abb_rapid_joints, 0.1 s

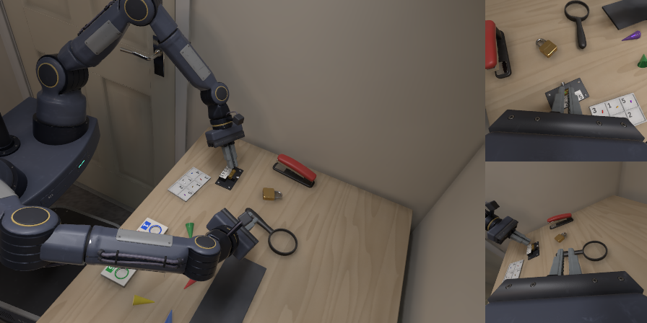R joints 16 77 49 42 -3 54 111, 728 -15 133, 26 88 -41, 90 -37 -22, 9. L joints -3 43 -21 92 51 28 87, 608 226 57, 46 -35 -81, -59 -81 0, 7. Torso joints 481. Camera 780 -573 880, -12 70 -70, 95 30 13
T_ROB_R: MoveAbsJ [16.0,76.8,49.1,41.9,-2.5,53.6,110.7], vmax, fine, tool0;
T_ROB_R: g_MoveTo 8.6;
T_ROB_L: MoveAbsJ [-2.8,42.9,-21.4,91.8,50.6,28.3,87.4], vmax, fine, tool0;
T_ROB_L: g_MoveTo 6.5;
Set_torso [481.2];

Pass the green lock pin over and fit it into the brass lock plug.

T_ROB_R: g_MoveTo 9.3;
T_ROB_L: MoveAbsJ [-4.1,38.7,-23.6,94.1,48.5,30.4,88.7], vmax, fine, tool0;
T_ROB_L: g_MoveTo 40.5;
